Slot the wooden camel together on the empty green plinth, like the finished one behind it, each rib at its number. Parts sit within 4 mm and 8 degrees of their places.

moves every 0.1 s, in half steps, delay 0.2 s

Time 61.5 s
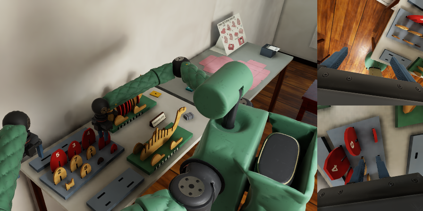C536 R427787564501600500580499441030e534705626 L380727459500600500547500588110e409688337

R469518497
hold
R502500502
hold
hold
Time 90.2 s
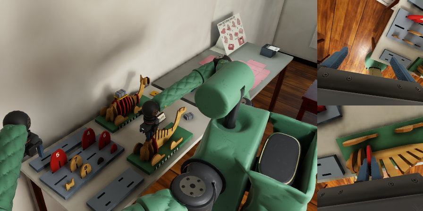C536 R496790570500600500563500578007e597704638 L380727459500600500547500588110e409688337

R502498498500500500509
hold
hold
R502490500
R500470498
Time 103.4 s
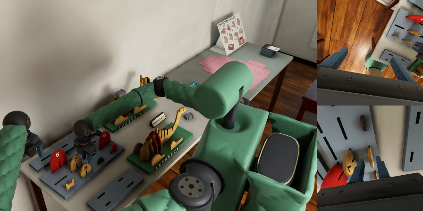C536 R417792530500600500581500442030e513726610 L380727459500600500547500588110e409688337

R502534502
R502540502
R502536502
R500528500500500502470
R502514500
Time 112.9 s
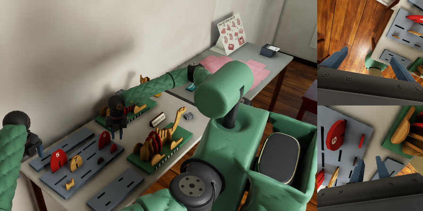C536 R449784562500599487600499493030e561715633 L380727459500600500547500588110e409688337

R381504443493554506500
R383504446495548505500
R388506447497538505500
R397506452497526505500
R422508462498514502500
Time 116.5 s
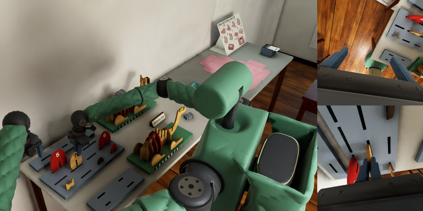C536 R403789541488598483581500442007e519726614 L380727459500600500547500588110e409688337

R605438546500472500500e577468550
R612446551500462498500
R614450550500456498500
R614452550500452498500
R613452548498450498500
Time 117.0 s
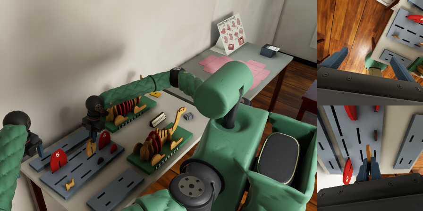C536 R427774552492598481594500465007e541717627 L380727459500600500547500588110e409688337

R614452550498450498500
R614452550500450500500
R616450552500450500500
R614450550500450498500
R612452551500450498500e591468514
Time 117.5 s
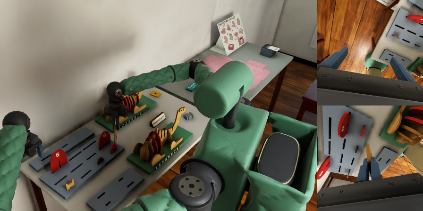C536 R454763563500598479600501505007e562711635 L380727459500600500547500588110e409688337

R616454552500450498500e601464512
R614456552500452498500
R619460553500450500500
R618472551500450500500
R619490553500452498500
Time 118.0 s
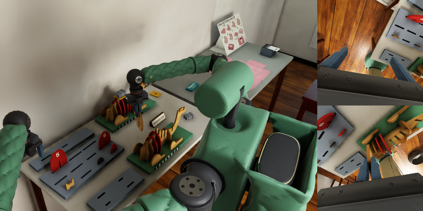C536 R486751578510598482586501551007e597700638 L380727459500600500547500588110e409688337

R612512553500458498500
R592546543500468498500
R569572532502478500500
R536570514502488500500
R515550505
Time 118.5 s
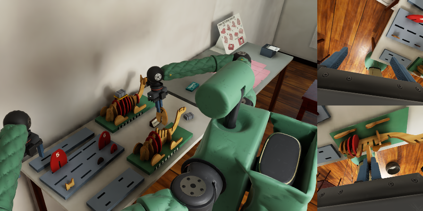C536 R512758590516598486564501577007e624697634 L381727459500600500547500588110e409688337

R503526497
hold
hold
hold
hold
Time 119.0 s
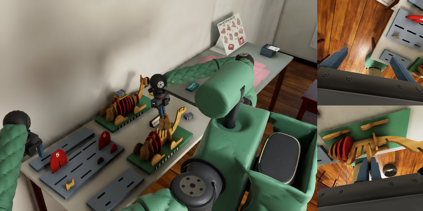C536 R514766591516598487563500578007e626698633 L380727460500600500548500588110e409688337

R500496498
R497496497
hold
hold
hold
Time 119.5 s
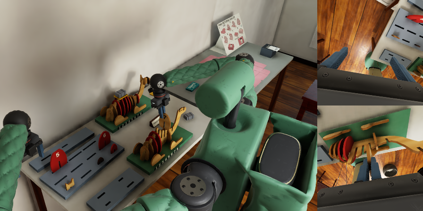C536 R513765591516598487563500578007e626698633 L380727460500600500547500588110e409688337

R502504498
R502512498
R500516498
R500514498
R502514498502500500500
R502518498
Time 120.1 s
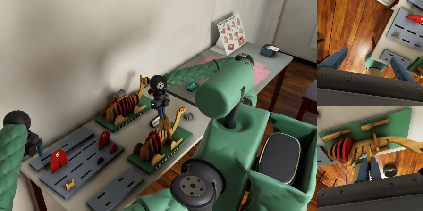C536 R513768591516598487563500578007e625699633 L380727459500600500547500588110e409688337

R502528498e480504504
R502540498
R502548500
R502554498
R502554498
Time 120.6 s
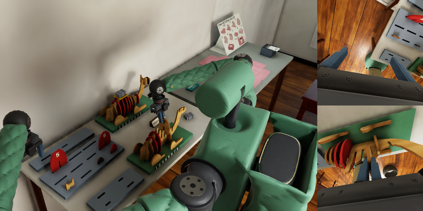C536 R513777591517598487563499578007e623700634 L380727459500600500547500588110e409688337

R502554498
R500550498
R502544498
R502532498
R502514498
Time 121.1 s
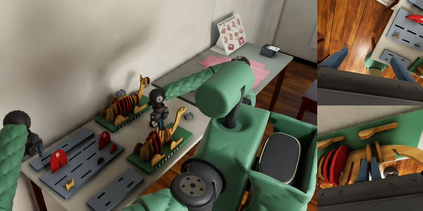C536 R513791591517598487563500578007e621705634 L380727460500600500547500588110e409688337

R500502498
hold
hold
hold
R502498498
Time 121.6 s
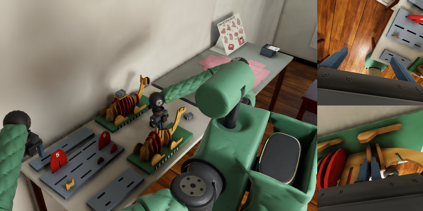C536 R513795591517598487563499578007e620705634 L380727459500600500547500588110e409688337

hold
hold
hold
R502496498
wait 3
R502496498500500500510
R502496498500500500509
hold
hold
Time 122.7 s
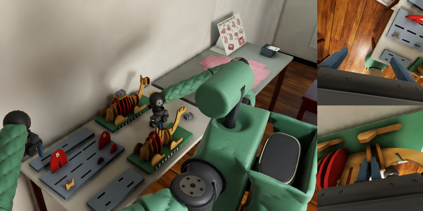C536 R513794591516598487563500578016e621705634 L380727460500600500547500588110e409688337

R500494498
R500476498
R500456498
R502434498
R493426495500504500500
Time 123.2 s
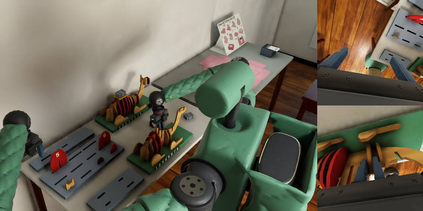C536 R513791591516598487563500578016e621705634 L380727460500600500547500588110e409688337

R455434492500516500500
R415452488500534498500
R386478487500554498500
R378498486500570500514e394526514
R380508484500578502500
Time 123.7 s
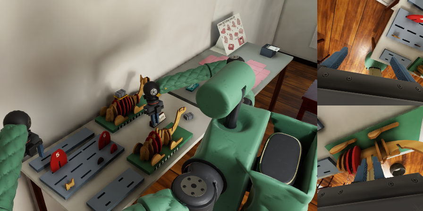C536 R498777590514598484579499561016e610705636 L380727459500600500547500588110e409688337

R380506484500582502500
R384506485500580502500
R378508485500580502500
R376510487500580502500
R377508489502578502500
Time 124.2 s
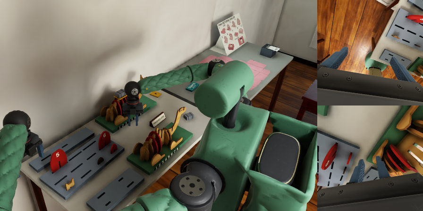C536 R466779586499598479600499494030e586712637 L380727459500600500547500588110e409688337

R381508490502568502500e392524483
R387510489500556502500e395522481
R416510492500534502500
R450512495500514502500
R480506500502504502500
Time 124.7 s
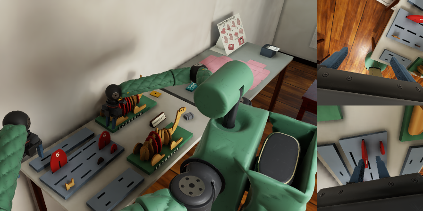C536 R436782584489598482582499443030e563718633 L380727459500600500548500588110e409688337

hold
R502498502
hold
hold
hold
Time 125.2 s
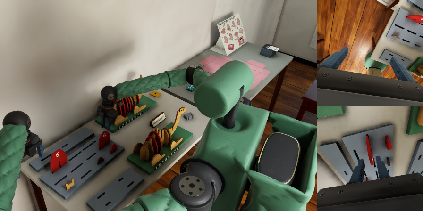C536 R433784584488598483581500442030e560719632 L380727459500600500547500588110e409688337

R502498502
R505498503
hold
hold
hold
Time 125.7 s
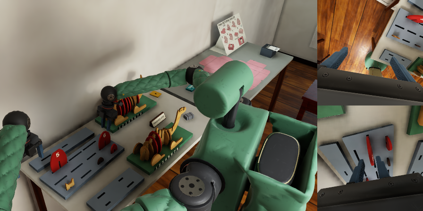C536 R433784584488598483581500442030e560719632 L380727459500600500547500588110e409688337

R502504498
R501510496498500500500
R502518498
R502522500
R502528500
R502532500
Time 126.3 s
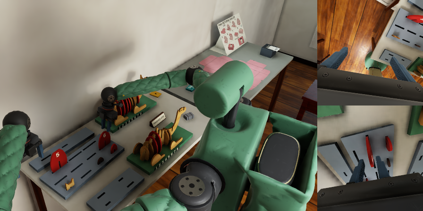C536 R433786584488598482581499442030e560720632 L380727459500600500547500588110e409688337

R502532500
R502526500500500502470
R502514500
hold
hold
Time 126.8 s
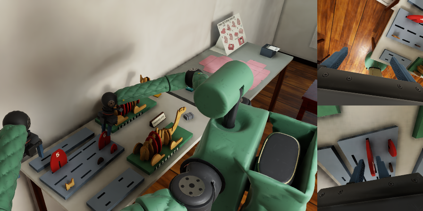C536 R433795584488598482581500442026e560724631 L380727459500600500547500588110e409688337

hold
hold
R502494500
R502480500
R502462500
R504444499
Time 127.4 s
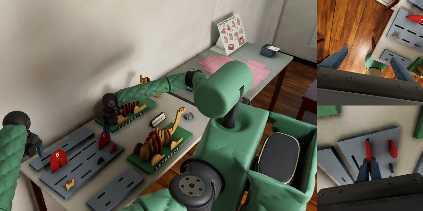C536 R433794584487598482581500442007e560724631 L380727459500600500547500588110e409688337

R510432500500498500500
R537426500500488500500
R570424501500476500500e540462515
R597426501500456500500
R607432501500438500500
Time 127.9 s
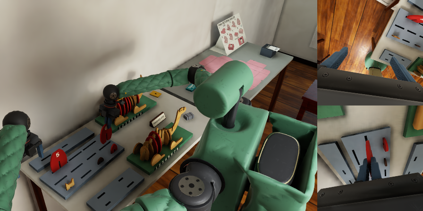C536 R441777584489598482586500449007e567716634 L380727459500600500548500588110e409688337

R613434501500428498500
R613436501500424498500
R611436502500424498500
R613434501500422498500
R613434501500424498500
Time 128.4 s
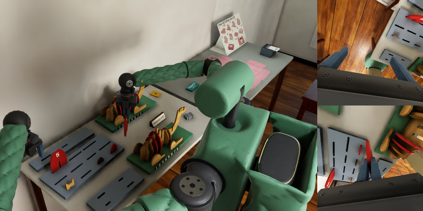C536 R469761584501598479600501508007e588706638 L380727459500600500547500588110e409688337

R615434503500424500500
R613442503500428500500e571468496
R615454503500432498500e574468493
R601498502500448498500
R580542502500468498500
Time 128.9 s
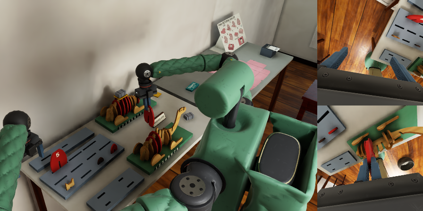C536 R498746585513598485574501567007e610697637 L380727459500600500547500588110e409688337

R545556500500486498500
R516546500
R502524500500498500500
hold
hold
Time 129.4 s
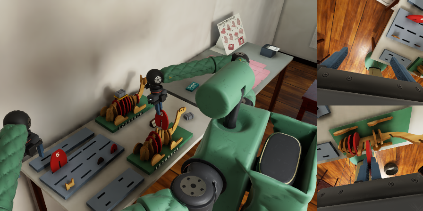C536 R509757586516598486563500578007e619698635 L380727460500600500547500588110e409688337

hold
hold
hold
R501496496
R501496494
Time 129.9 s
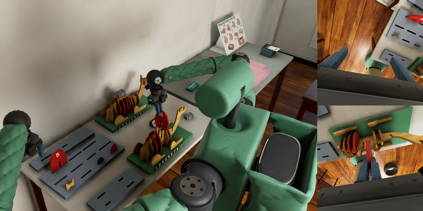C536 R509756586516598487563501578007e620698635 L380727459500600500547500588110e409688337

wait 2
R502496498
hold
R502504500
R502512500500500498500
R502516500
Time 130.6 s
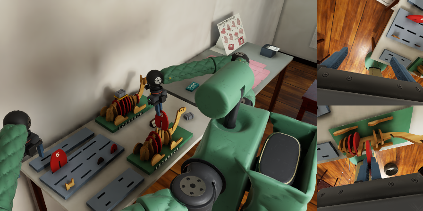C536 R509756585516598487563501578007e620698635 L380727459500600500547500588110e409688337

R500514500
R500514500
R502518498
R502532498
R502548498
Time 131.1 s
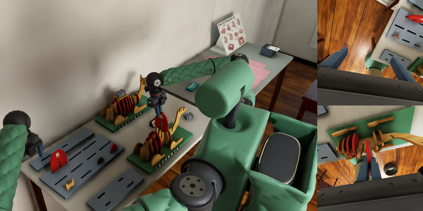C536 R509761586517598486563500578007e619699635 L380727460500600500547500588110e409688337

R502560498
R502566498
R502566498
R502566498
R502562498e478516503
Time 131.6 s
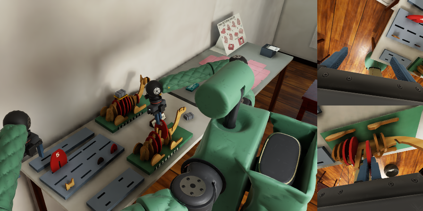C536 R509776586517598486563500578007e618704635 L380727459500600500547500588110e409688337

R500554498
R502534498
R502516498
R502504498
hold
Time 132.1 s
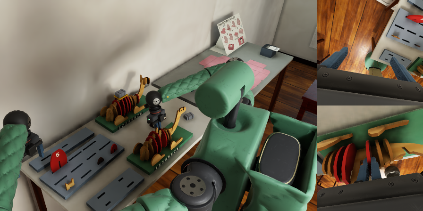C536 R509790586517598486563500578007e616707635 L380727460500600500547500588110e409688337

hold
hold
hold
hold
hold
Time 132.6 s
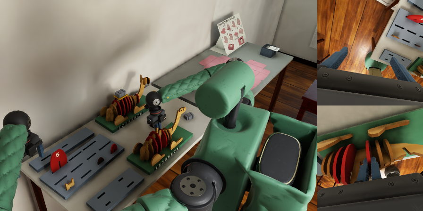C536 R509790586517598486563500578007e616707635 L380727459500600500547500588110e409688337

hold
R502498498
hold
hold
hold
R502496498
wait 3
R502498498500500500510
R502498498500500500509
hold
hold
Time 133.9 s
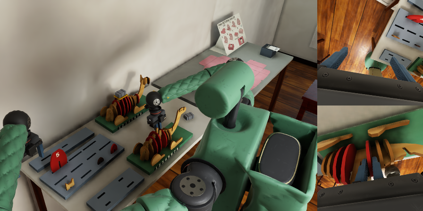C536 R509790586517598486563500578017e616707635 L380727459500600500547500588110e409688337

R500494498
R500480498
R502460498502500500500
R502438498
R497422497500502500500
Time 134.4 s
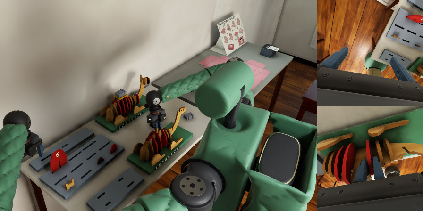C536 R509786586517598487563500578016e616706635 L380727460500600500547500588110e409688337

R466428485500506500500
R428446471500510500500
R397472460502520502500
R384494457505530503514e371532509
R377502454505540505500e365532502
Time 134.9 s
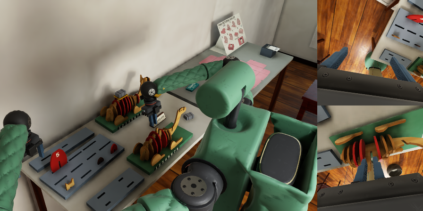C536 R496772581515598486569500572016e604707637 L380727459500600500547500588110e409688337

R377504454505548505500e370530496
R381504453505550505500
R378504452507550505500
R379504454507550505500
R379506455507550505500
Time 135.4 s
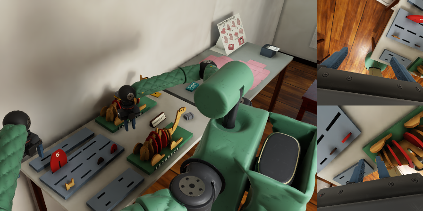C536 R463773569507599487592499538030e571714635 L380727459500600500547500588110e409688337

R377506456509552502500
R382506457509550502500
R380506457509550502500e374514452
R380504457507550503500
R382504457506550501500
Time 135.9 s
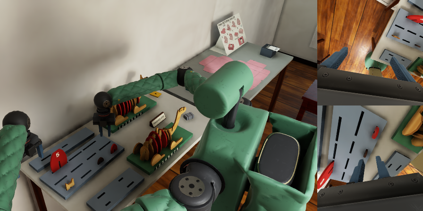C536 R430776558501600492600499493030e540719626 L380727459500600500547500588110e409688337

R384506458508550500500
R380506459508548500500
R383506461508544498500
R388506460504534499500
R395506460504522501500
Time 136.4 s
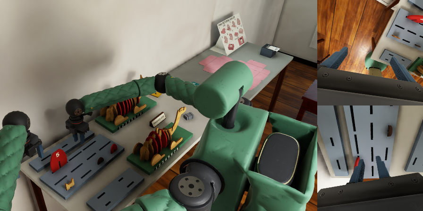C536 R398778546500600498587499451030e509721609 L380727459500600500547500588110e409688337

R420508473502512502500
R447508483
R477506497500502502500
hold
hold
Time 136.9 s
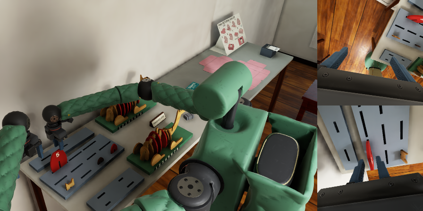C536 R379780539501600500581499441030e494721595 L380727459500600500547500588110e409688337

hold
hold
hold
hold
R505498503
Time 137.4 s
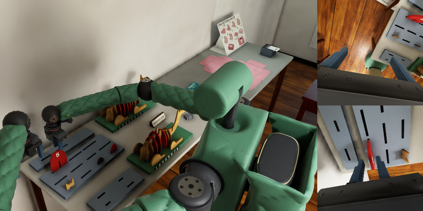C536 R379780539500600500581500441030e494721595 L380727459500600500547500588110e409688337

hold
hold
hold
hold
R502508500
R502518502
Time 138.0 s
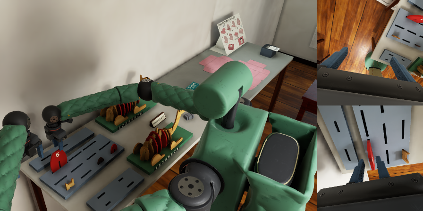C536 R379780540500600500581500441030e494721595 L380727459500600500547500588110e409688337

R502528502
R502530502
R502528502
R502524502500498500470
hold
